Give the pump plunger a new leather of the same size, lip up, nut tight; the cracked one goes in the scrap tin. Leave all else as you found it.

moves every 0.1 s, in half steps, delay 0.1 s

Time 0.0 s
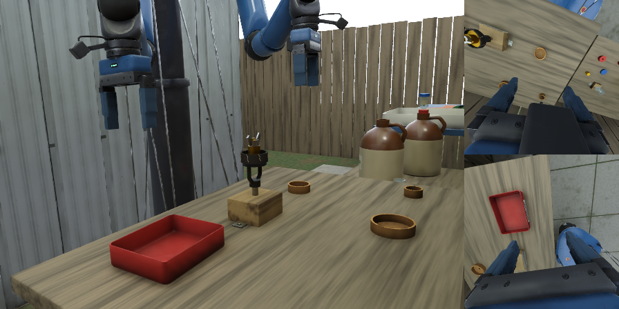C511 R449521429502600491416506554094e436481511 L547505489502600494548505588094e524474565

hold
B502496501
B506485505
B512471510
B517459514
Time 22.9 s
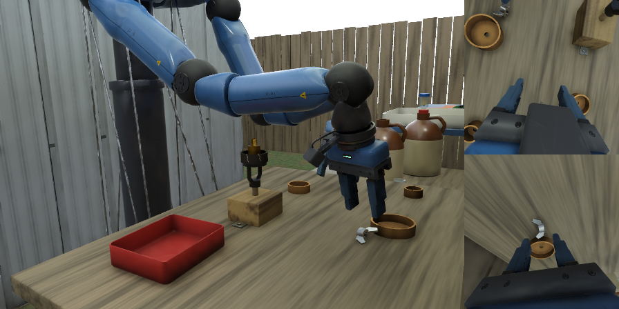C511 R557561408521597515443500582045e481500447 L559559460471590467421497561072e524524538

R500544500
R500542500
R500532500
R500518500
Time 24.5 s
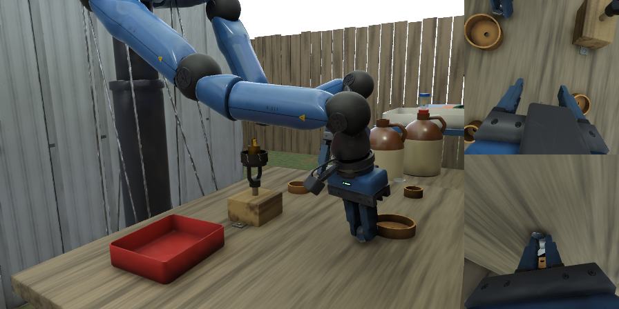C511 R557571408521597515443500582018e482497446 L559559460471590467421497561072e524524538

R500454500
R498464500
R498482500
hold
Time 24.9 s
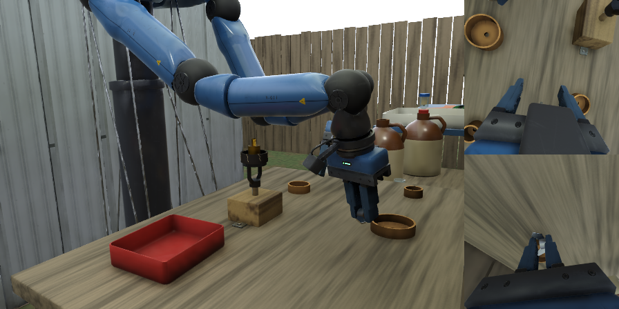C511 R557562408521597514443500582018e481500447 L559559460471590467421497561072e524524538

hold
hold
R500496502 L500494500
R500486502e500486498 L500486500e500486500
R500474500e502470498 L500476502e500474500
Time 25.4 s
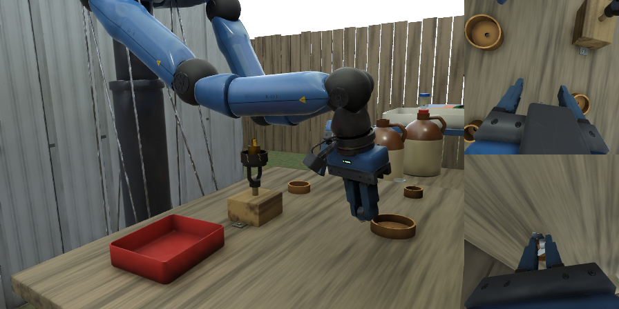C511 R557561408521597515443500582018e481499447 L559557460471590467421497561072e524523537

R500464500e500460498 L498466502e500464500
R498458502e500460500 L498458502e500460500
R498450502e500458500 L500450500e502456498
R500446500e500456500 L500446500e502456498
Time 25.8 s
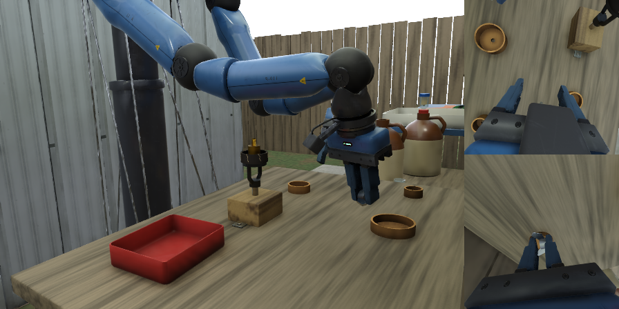C511 R557551408521597515443500582018e481490447 L559548460471590467421497561072e524514537

R500452500e500456498 L500450500e502458498
R500458500e500458498 L500458500e500458500
R500460500e500458498 L500460500e500460500
R500458500e500458498 L500458500e500460500
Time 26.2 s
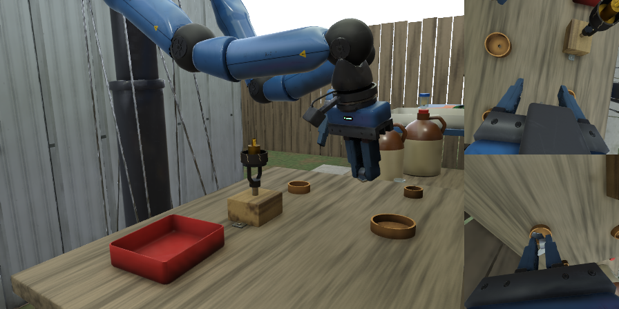C511 R557541408521597515443500582018e481480447 L559538460471590467421497561072e524504537

R500456500e500460500 L500458500e500460500
R500460502e500460500 L498460502e500460500
R498460502e500458500 L498460502e500460500
R498458500e500456498 L500460500e500458500
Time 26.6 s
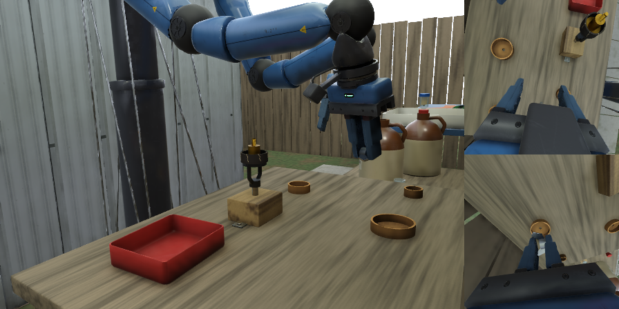C511 R557533408521597515443500582018e481473447 L559530460471590467421496561072e524498537

R500456500e500456498 L500456500e500458498
R500458500e500458498 L500456500e500458500
R500458500e500458500 L500458500e500458500
R500458500e500458498 L500460500e500458500
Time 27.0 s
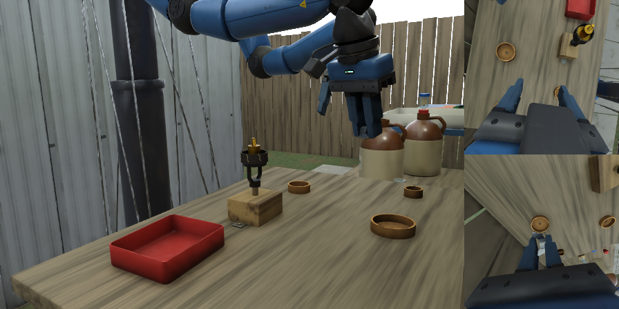C511 R557523408521597515443500582018e481462447 L559519460471590467421497561072e524486537

R500458502e500458500 L500460500e500460500
R500458502e500458500 L500458502e500460500
R500460500e500458498 L498460502e500460500
R498468500e500458498 L498468500e498462502
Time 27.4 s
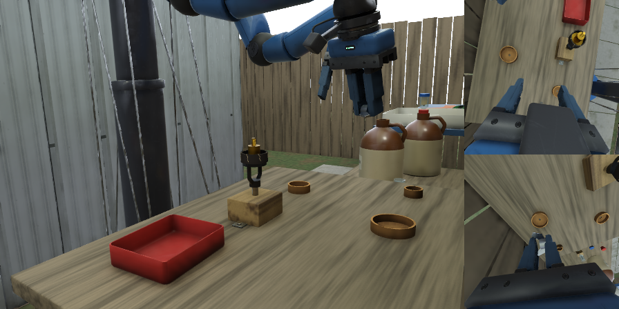C511 R557515408521597515443500582018e481455447 L559511460471590467421497561072e525479537

R498480500e500468498 L500480500e500470502
R500492500
L500498500
hold
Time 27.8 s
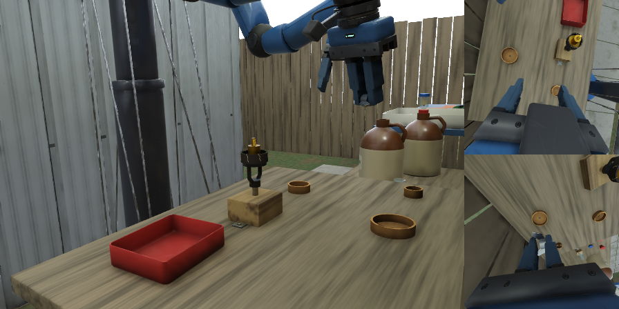C511 R557511408521597515443500582018e481448447 L559508460471590467421496561072e524472538

hold
hold
R495496507501492494500
R490494513499482490500
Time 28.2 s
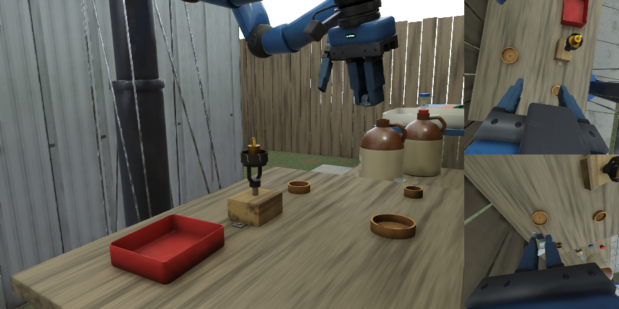C511 R557511408522596515441501580018e480450447 L559508460471590467421496561072e524473538

R486496516498476486500
R486496518496474483500
R485496520496472481500
R487494521495470479500
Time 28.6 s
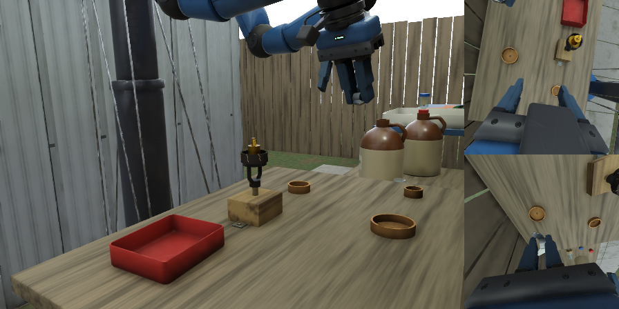C511 R554510412531593518427511567018e473458451 L559508460471590467421497561072e524473538

R485496520494472481500
R485496520492472481500
R485496520493472479500
R485496522493472479500
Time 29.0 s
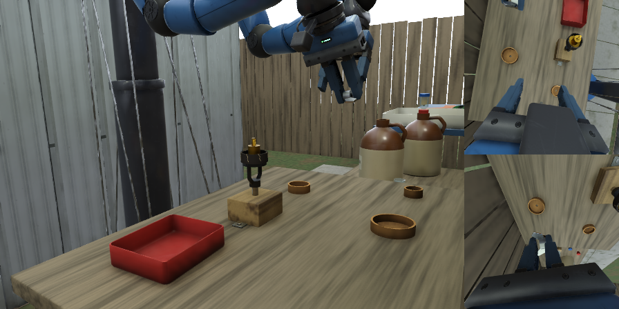C511 R551509417541589521417527549018e465465455 L559508460471590467421497561072e524473538

R485496520490474481500
R485496520490474481500
R485494520491474479500
R485494520489474478500 L498498498
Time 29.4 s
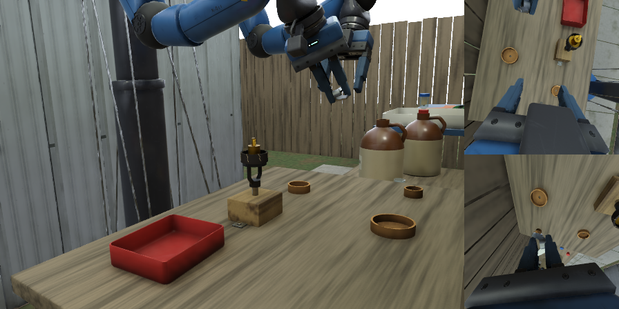C511 R548509421549584523414541531018e460469458 L559507460471590467421497561072e524473538

R485496520489474478500 L492492487498508504500
R485496520489476478500 L483484472497518508500
R486494518487476478500 L477480459495524509500
R486496518487476478500 L472476450493528511500
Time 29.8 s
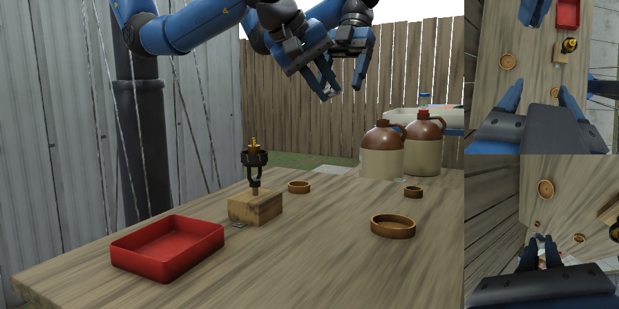C511 R545508426557578526419557510018e453474463 L557505456465588469427495568072e526471535

R485496520487478478500 L470474446493528511500
R485494520485478478500 L470474446491528511500
R485494520485478478500 L470474448488528513500
R485494520485480478500 L472474450488526513500
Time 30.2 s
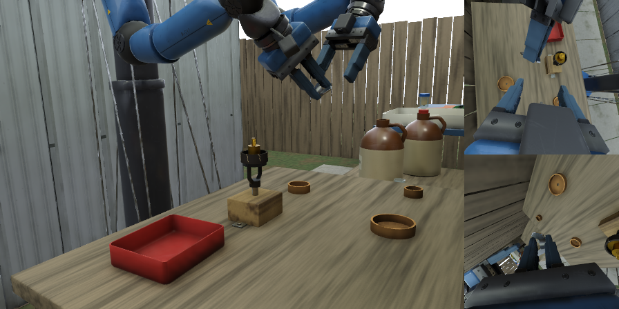C511 R542507430565570528430570489018e447477467 L550500444450582472444494583072e531463524

R488496517488484482500 L477478459491522511500
R493496511491490489500 L485482472493516507500
R495498505495494493500 L492490485496508503500
hold
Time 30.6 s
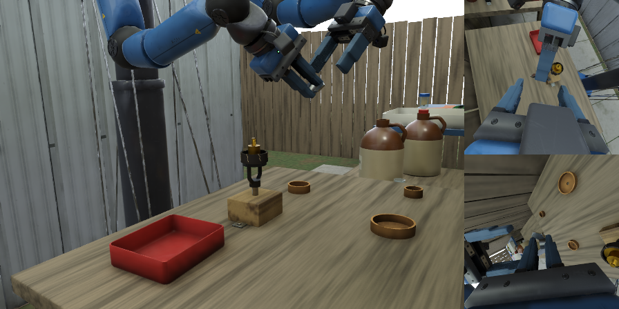C511 R539506433570565530440576475018e442480471 L546496436441577475457496590072e534455516

hold
hold
hold
R500500500 L490512497
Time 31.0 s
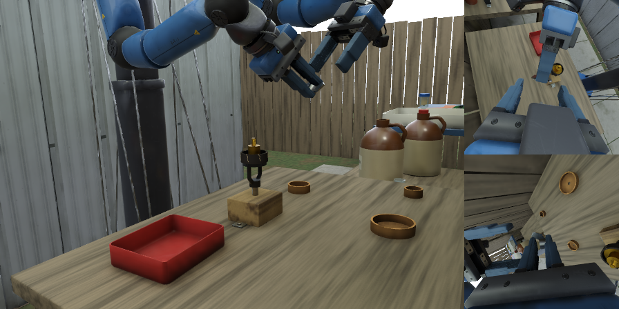C511 R539506433570564530441577475018e442480471 L546496435441576475458496591072e534454515

L481526492
L477532489
L477530491
L477528491
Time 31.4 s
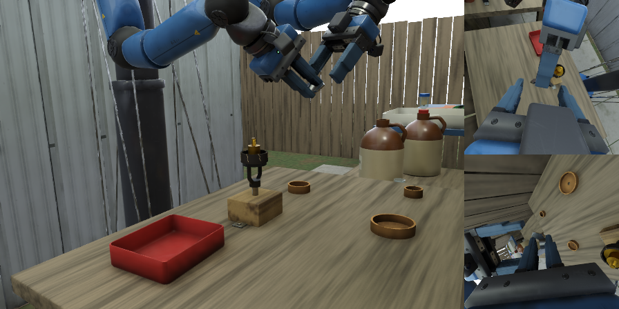C511 R539506433570564530441576475018e442480471 L542501434440576475458496590072e533455515

L481524492
L490514497
hold
hold
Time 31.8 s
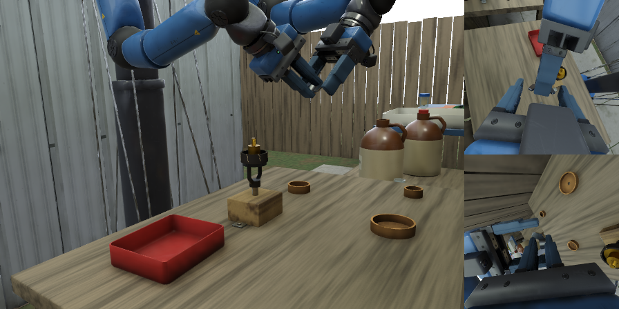C511 R539506433570564530441576475018e442480471 L539506432441577475458496590072e531455514

L500498500498498500471
hold
L498500500500500500500
hold
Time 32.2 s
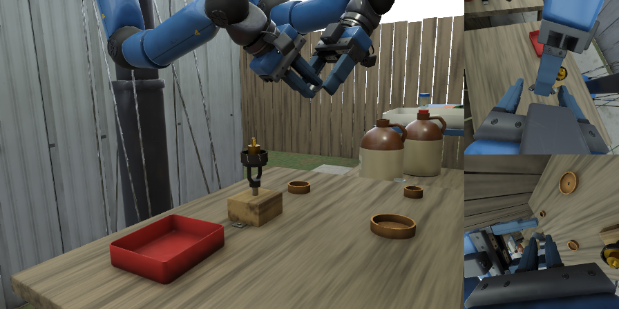C511 R539506433570564530441576475018e442480471 L539505432441576474457497590072e530456515

hold
hold
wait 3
L500498500500500500490
hold
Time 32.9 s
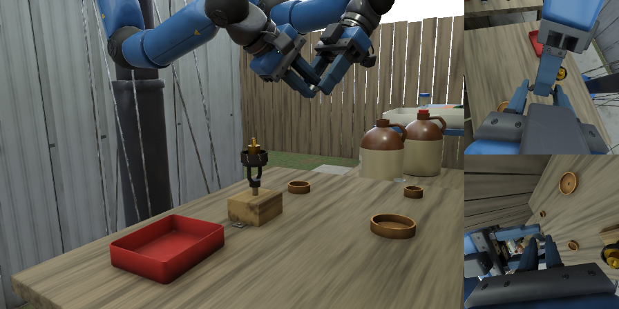C511 R539506433570564530441577475018e442480471 L539506432441576475457497590051e530456515

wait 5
R500502502500500500527
hold
R502502502
R498498500
R483484492
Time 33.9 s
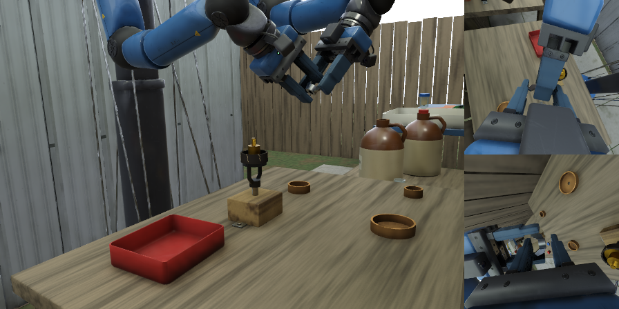C511 R540506433570564530441577475044e442480471 L539505432441576475457497590051e531456514

R467472486 L502500502500500498500
R457470487496500503500 L515502512501498490500
R455478492491500507500 L529502524500498484500
R461500503482498512500 L544504536499498476500
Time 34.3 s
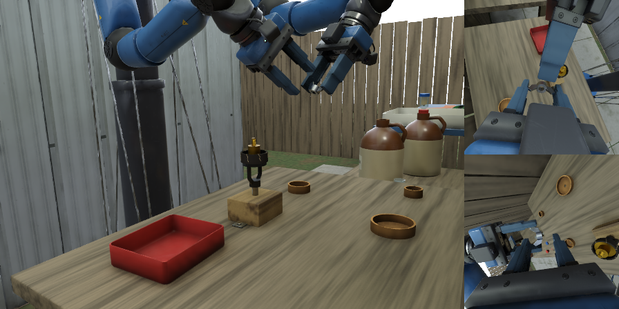C511 R532501430569566528439575473045e440480471 L541506434445579475456498590051e530457515

R470522512475496519500 L557504541500496470500
R476534517473494523500 L561504544500496468500
R476536517473494521500 L561504544500496468500
R474536517473494521500 L561504544502496468500
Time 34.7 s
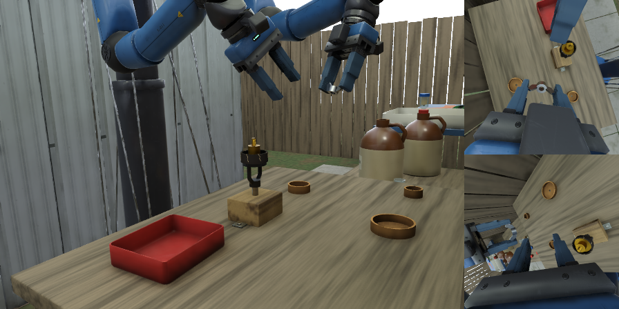C511 R525506433558580517431559459045e437481476 L553507443465590473455509589051e528463523

R474534515473494523500 L559504544502494468500
R474532515473494523500 L559504544500494468500
R472532517475494523500 L561502542500496468500
R474532517475494523500 L561500542500496468500
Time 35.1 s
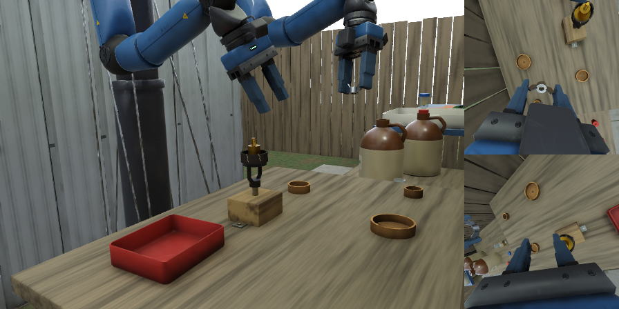C511 R519514436543590501425537445045e433483482 L567508453489595472455520587051e526469530

R474532515475494523500 L559502544500496468500
R474532515475494523500 L561502544500496468500
R474530515477494523500 L557500541500496470500
R478524511481494520500 L544498532499496476500
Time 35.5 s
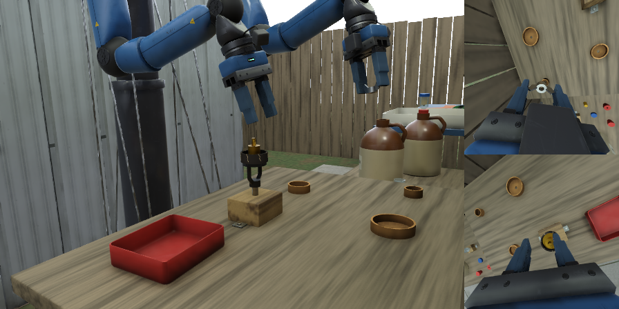C511 R513521439527595485423512437045e430483486 L581508462513595472458531586051e523473537

R485516508488496515500 L532500522498498482500
R491508505 L517500512499498490500
R498502502498500502500
hold
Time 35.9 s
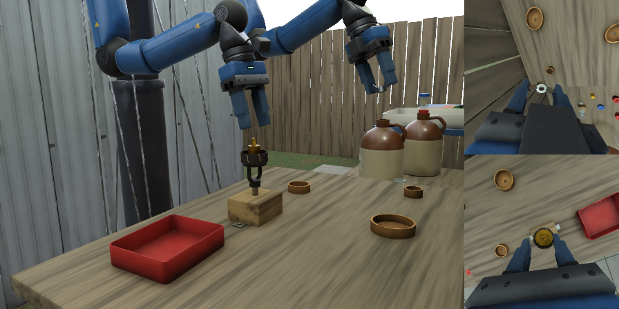C511 R511524441519596478424499434045e429483487 L587508467525593472461536585051e521475541

hold
hold
hold
R498518500
R498536498
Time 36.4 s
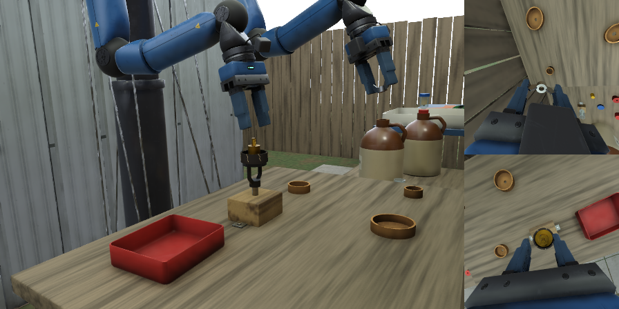C511 R511524441519596478424499435045e429483487 L586508467524593472460536585051e521475541

R498542498
R498540498
R498532500
R500520500
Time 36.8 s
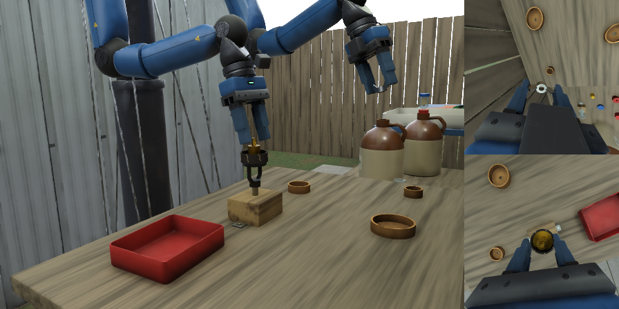C511 R510533440519596478424499435045e427484488 L586508467524593472460536585051e521475541

R500510500
hold
R500500502502500500500
R500500502502500500474
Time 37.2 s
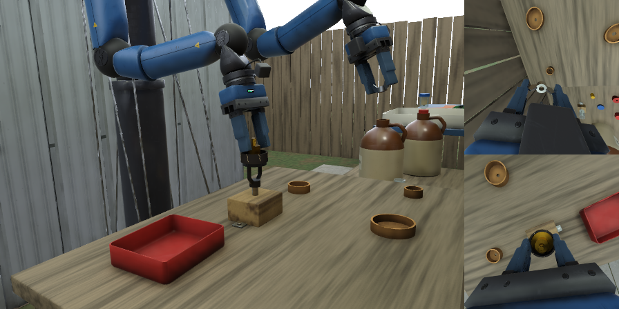C511 R510536440519596478424500435045e427484488 L586508467524593472460536585051e521475541

R500498500
hold
hold
hold
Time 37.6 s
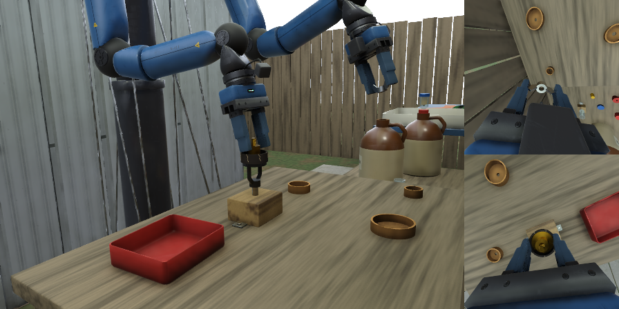C511 R510536441519596478424500435043e427484488 L586508467524593472460536585051e521475541

hold
R500500500
hold
R500496500500500500493
R500482500500500500504
R500464500
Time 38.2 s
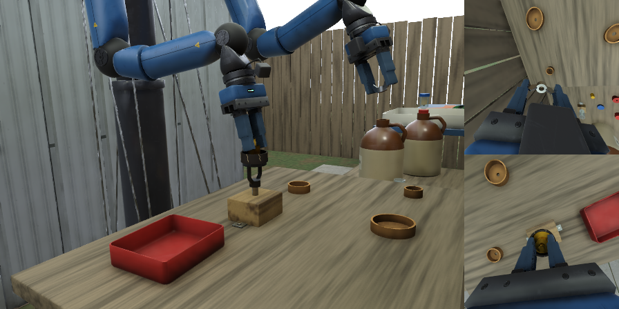C511 R510536441519596478424500435025e427484488 L586508467524593472460536585051e521475541

R500450500
R500446500
R500452500
R500464500
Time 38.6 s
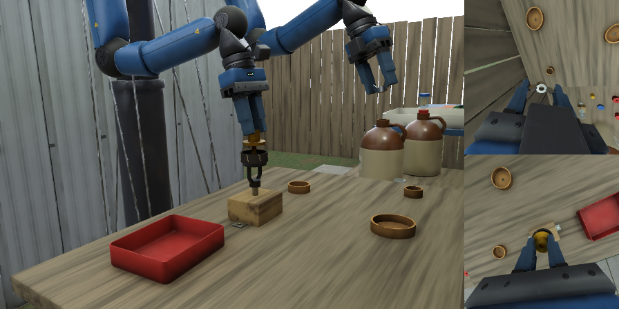C511 R511526440519596478424500434025e428483487 L586508467524593472460536585051e521475541

R500480500
hold
hold
R501492476500506500500
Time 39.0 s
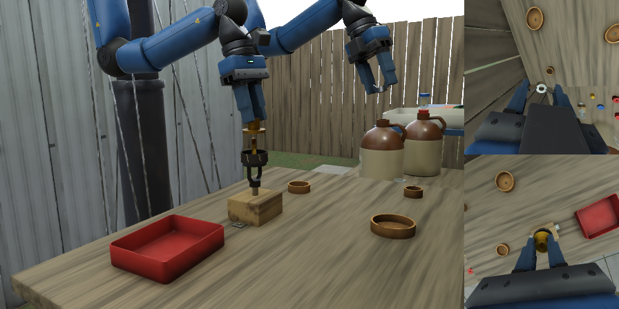C511 R511521440519596478424500435025e429483487 L586508467524593472460536585051e521475541

R505488446500510500500
R509496425500514500500
R511510411498516500500
R511534415498516500500
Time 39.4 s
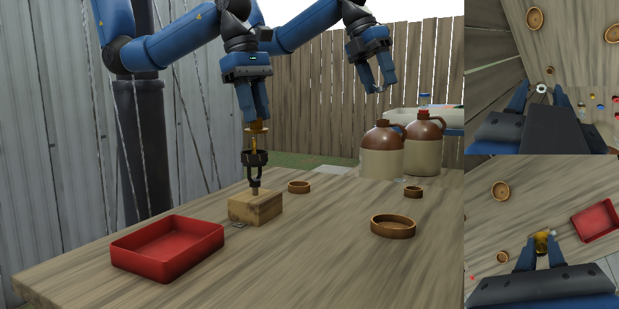C511 R512520430517596478420500440025e435483483 L586508467524593472460536585051e521475541

R507558428500514500500
R505576444500512500500
R503584456498508500500
R505588462498506498500
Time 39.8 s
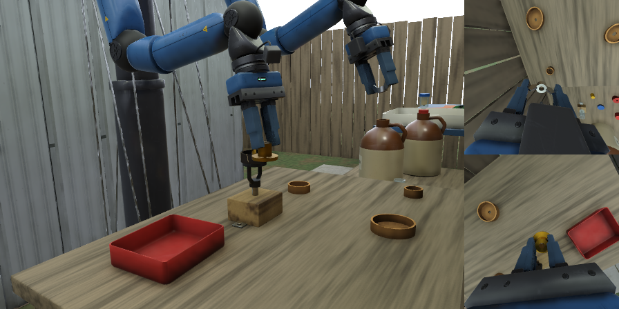C511 R514532413514596476414500449025e442481476 L587508467524593472460536585051e521475541

R505590462498508498500
R503590462498508500500
R504588466500506500500
R503576478500504500500
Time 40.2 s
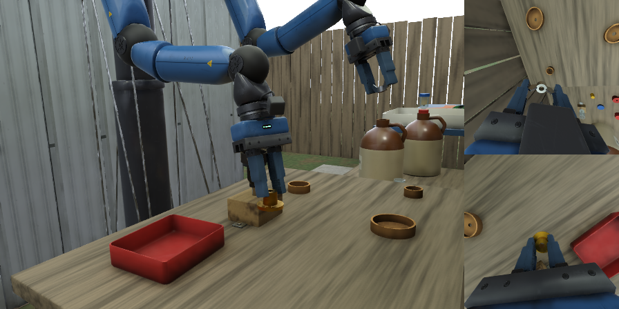C511 R515553404513596474411500454025e447478469 L586508467524593472460536585051e521475541

R501560490
R500540500
R500524502500500498517
R500510502
